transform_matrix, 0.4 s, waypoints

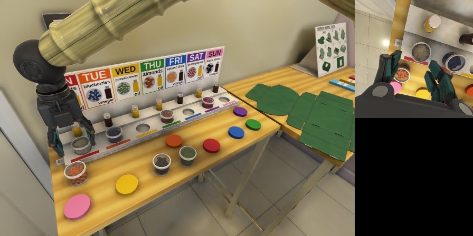R 833 217 944, 0 0 -100, -26 -97 0, 68. Base. Camera 389 299 1328, 51 -60 -62, -73 -68 5
matrix: 0.966 -0.258 0.000 0.833 -0.258 -0.966 0.001 0.217 -0.001 -0.001 -1.000 0.944; gripper: 0.068
base: 0.000 0.000 0.000

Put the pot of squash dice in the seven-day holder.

matrix: 0.967 -0.256 -0.001 0.785 -0.256 -0.967 0.005 0.252 -0.003 -0.005 -1.000 0.940
